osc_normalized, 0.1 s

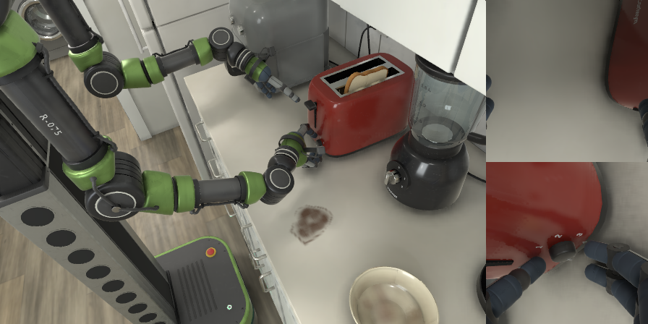R 567 -99 938, 71 41 -57, -24 -63 -74, 34, tips 0 -28 145, 12 24 146, -12 23 146. L 565 100 989, 51 -21 -84, 18 -92 34, 126, tips 0 75 145, 12 -74 147, -12 -74 147. Camera 251 -708 1623, 12 68 -72, 92 -34 -17

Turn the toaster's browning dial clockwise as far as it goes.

[0.000, 0.001, -0.003, -0.173, -0.034, -0.012, 0.45, 0.000, 0.000, 0.000, 0.000, 0.000, 0.000, 0.000, 0.000, 0.000, 0.000, 0.000, 0.000, 0.000, 0.000, 0.000, -1.00, 0.000, 0.000, 0.000, 0.000, 0.000, 0.000, 0.000, 0.000, 0.000]
